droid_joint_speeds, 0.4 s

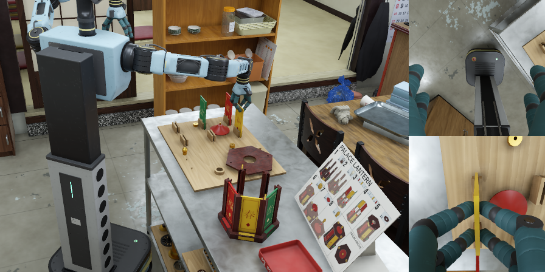R joints 74 71 -89 68 -90 74 46, 477 -532 163, 1 0 -100, -65 76 0, 0, tips 19 -8 130, 19 8 130, -19 8 130, -19 -7 130. L joints 119 32 -95 96 -65 97 -25, 441 92 442, 0 0 -100, 0 -100 0, 112, tips 19 66 131, 19 -66 131, -19 -66 131, -19 66 131. Torso joints 809. Base. Camera -1367 -952 1126, 82 26 -52, 33 -94 5

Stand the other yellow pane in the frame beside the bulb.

[0.10, 0.07, 0.04, 0.10, -0.03, 0.14, 0.03, 1.00, 0.000, 0.000, 0.000, 0.000, 0.000, 0.000, 0.000, -0.003, -0.001, 0.000, 0.000, 0.000, 0.00, 0.00, 0.00, 0.00, 0.00, 0.00, 0.00, 0.00, 0.000, 0.000, 0.000, 0.000, 0.000, 0.000, 0.000, 0.000, 0.000, 0.000, 0.000, 0.000, 0.000, 0.000, 0.000, 0.000]
